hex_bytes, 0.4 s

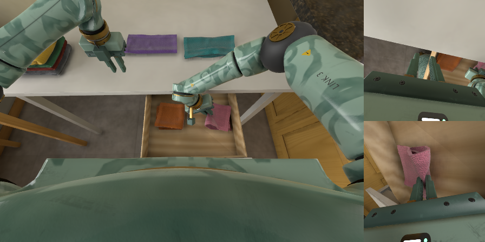R 126 575 263, 58 81 -1, -81 58 -2, 8. L -229 388 355, 0 100 0, 100 0 2, 24. Base. Head 0 69. Camera 1288, 0 93 36, 100 0 0

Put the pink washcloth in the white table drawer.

806961840800800800F40800800800800800800C78800800800800800
